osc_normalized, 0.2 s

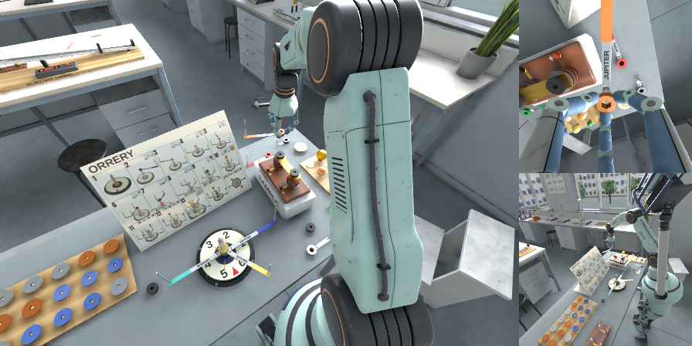R 495 -225 1029, 1 -1 -100, 57 -82 1, 24, tips 0 -19 146, 18 10 146, -17 10 146. Base. Camera 35 168 1541, 52 -34 -78, -55 -84 0

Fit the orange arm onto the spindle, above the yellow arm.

[-0.295, 0.114, 0.095, 0.002, -0.004, -0.267, 0.88, 0.000, 0.000, 0.000, 0.000, 0.000, 0.000, 0.000, 0.000, 0.000, 0.000, 0.000, 0.000]
